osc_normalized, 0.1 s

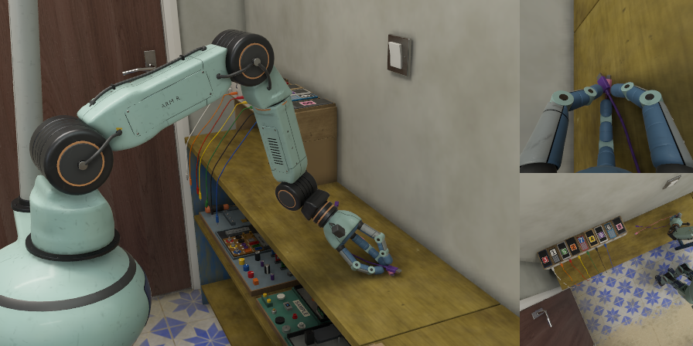R 572 -104 778, 47 -69 -55, -31 46 -83, 15, tips 0 -14 147, 14 8 146, -14 8 146. Base. Camera -122 -1028 1460, 38 85 -37, 90 -42 -5

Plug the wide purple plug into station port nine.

[-0.001, 0.000, -0.005, 0.000, 0.000, 0.000, 0.91, 0.000, 0.009, -0.006, -0.006, -0.005, -0.001, 0.006, -0.005, -0.001, 0.000, 0.000, 0.000]
